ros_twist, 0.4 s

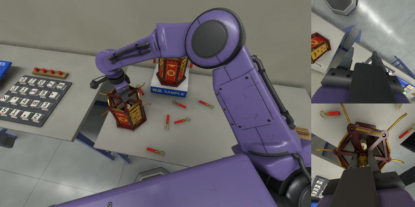R 507 46 210, 1 -2 -100, -93 -38 0, 30. L 330 420 323, 0 0 -100, 0 100 0, 56. Base. Head -14 57. Camera 118 -17 714, 52 -13 -84, -24 -97 0

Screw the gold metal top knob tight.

right_twist: {linear: {x: 0.000, y: 0.000, z: 0.000}, angular: {x: 0.00, y: 0.00, z: -0.81}}
right_gripper: {position: 0.000}
left_twist: {linear: {x: 0.000, y: 0.000, z: 0.000}, angular: {x: 0.00, y: 0.00, z: 0.00}}
left_gripper: {position: 0.056}
cmd_vel: {linear: {x: 0.000, y: 0.000}, angular: {z: 0.000}}
head: {pan: 0.00, tilt: 0.00}
